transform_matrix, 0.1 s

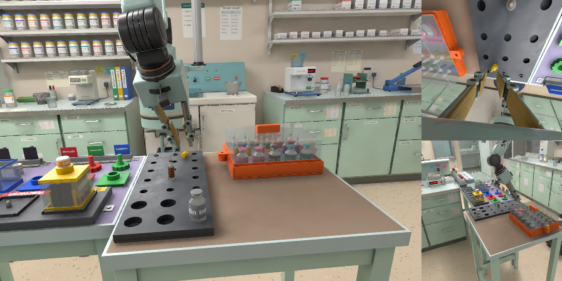R 789 115 82, -46 20 -87, -15 -98 -14, 30. Base. Camera 1572 137 306, -96 8 -29, 9 100 -3
matrix: 0.877 -0.154 -0.456 0.789 -0.070 -0.978 0.197 0.115 -0.476 -0.141 -0.868 0.082; gripper: 0.030
base: 0.000 0.000 0.000

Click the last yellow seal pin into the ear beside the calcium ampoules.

matrix: 0.720 -0.414 -0.557 0.791 -0.282 -0.908 0.309 0.113 -0.634 -0.066 -0.771 0.080
